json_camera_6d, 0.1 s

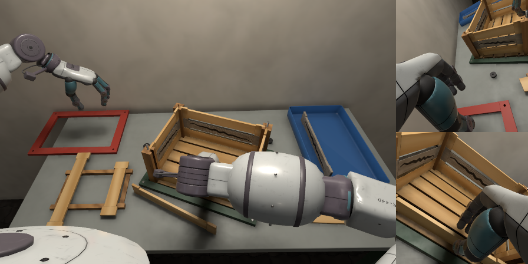R 22 164 801, 4 69 73, 33 -70 64, 24, tips 21 34 153, 29 79 154, 6 79 154. L -388 -107 921, 4 71 70, -95 25 -20, 60, tips 22 -18 154, 30 -98 155, 6 -98 155. Base. Camera 764, -3 -71 -71
{"right": {"position": [0.022, 0.164, 0.801], "rotation": [-0.945, -0.209, 0.253, 0.326, -0.698, 0.638], "gripper": 0.024, "thumb": [0.021, 0.034, 0.153], "index": [0.029, 0.079, 0.154], "middle": [0.006, 0.079, 0.154]}, "left": {"position": [-0.388, -0.107, 0.921], "rotation": [0.319, 0.660, -0.680, -0.947, 0.249, -0.202], "gripper": 0.060, "thumb": [0.022, -0.018, 0.154], "index": [0.030, -0.098, 0.155], "middle": [0.006, -0.098, 0.155]}, "base": [0.000, 0.000, 0.000]}

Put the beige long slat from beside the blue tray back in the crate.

{"right": {"position": [0.022, 0.160, 0.798], "rotation": [-0.944, -0.209, 0.255, 0.327, -0.697, 0.638], "gripper": 0.036, "thumb": [0.021, 0.029, 0.153], "index": [0.029, 0.086, 0.154], "middle": [0.006, 0.085, 0.154]}, "left": {"position": [-0.388, -0.108, 0.921], "rotation": [0.319, 0.661, -0.680, -0.947, 0.249, -0.202], "gripper": 0.060, "thumb": [0.022, -0.018, 0.154], "index": [0.030, -0.098, 0.155], "middle": [0.006, -0.098, 0.155]}, "base": [0.000, 0.000, 0.000]}
